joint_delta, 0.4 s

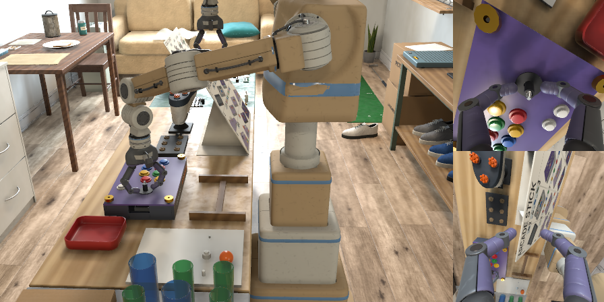R joints 141 48 -123 129 -75 30 -22, 302 -316 331, 0 0 -100, -99 -14 0, 38, tips 0 -27 146, 0 27 147. L joints 80 4 -112 48 -67 7 -12, 464 175 57, -1 2 -100, 87 50 0, 32, tips 0 25 130, 0 -23 131. Torso joints 589. Base. Camera 157 1364 749, 5 -90 -43, -100 -5 -2

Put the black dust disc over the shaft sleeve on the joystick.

Rt500500500i500500500 L497497498494504501497485t500499500i500501500 B500500500
